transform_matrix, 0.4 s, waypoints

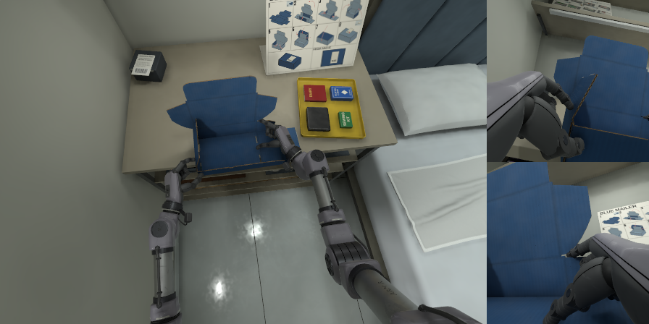R 603 -133 843, 46 76 -45, 82 -17 55, 66, tips 17 -5 124, 26 107 124, 5 44 74, -11 40 66, -27 37 60. L 487 121 880, 63 -66 -41, -75 -37 -54, 30, tips 14 -14 124, 23 -75 125, 5 -44 68, -11 -41 61, -27 -39 55. Base. Head -9 69. Camera 215 -8 1576, 36 -5 -93, -15 -99 0
right matrix: -0.343 0.817 0.464 0.603 0.625 -0.170 0.762 -0.133 0.701 0.551 -0.452 0.843; gripper: 0.066; thumb: 0.017 -0.005 0.124; index: 0.026 0.107 0.124; middle: 0.005 0.044 0.074; ring: -0.011 0.040 0.066; little: -0.027 0.037 0.060
left matrix: -0.206 -0.752 0.626 0.487 -0.653 -0.371 -0.661 0.121 0.729 -0.544 -0.415 0.880; gripper: 0.030; thumb: 0.014 -0.014 0.124; index: 0.023 -0.075 0.125; middle: 0.005 -0.044 0.068; ring: -0.011 -0.041 0.061; little: -0.027 -0.039 0.055
base: 0.000 0.000 0.000
head: -0.150 1.200

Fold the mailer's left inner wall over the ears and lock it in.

right matrix: -0.372 0.799 0.473 0.601 0.640 -0.149 0.754 -0.131 0.673 0.583 -0.456 0.839; gripper: 0.075; thumb: 0.001 -0.014 0.119; index: 0.027 0.113 0.120; little: -0.026 0.037 0.060
left matrix: -0.191 -0.741 0.644 0.489 -0.673 -0.379 -0.635 0.118 0.715 -0.554 -0.427 0.883; gripper: 0.029; thumb: 0.015 -0.015 0.124; index: 0.023 -0.075 0.126; middle: 0.005 -0.044 0.071; ring: -0.011 -0.040 0.064; little: -0.027 -0.038 0.057
head: -0.149 1.200
